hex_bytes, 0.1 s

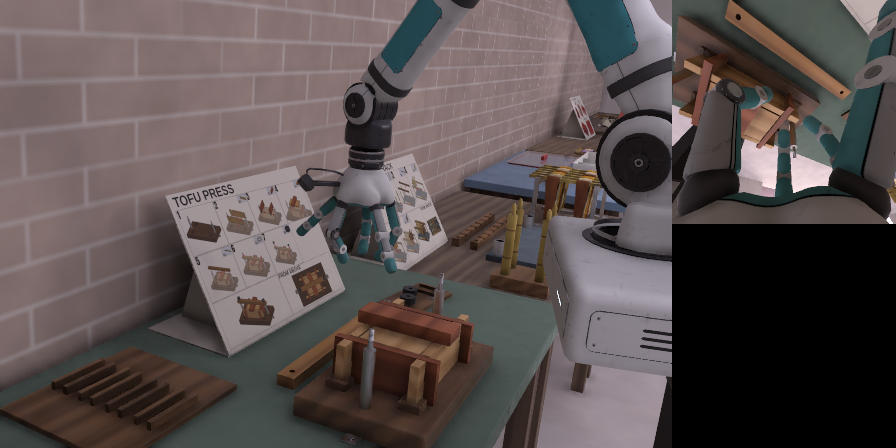R 65 361 1157, 0 100 0, 75 -1 66, 53, tips 0 -35 147, 113 -36 129, 20 28 147, -20 28 147, -110 -35 131. Base. Camera 563, 2 26 96, 100 -7 0

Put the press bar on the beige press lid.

83D7F98487F97F79C4A90800800800800800800800800800800800800800800800800800800
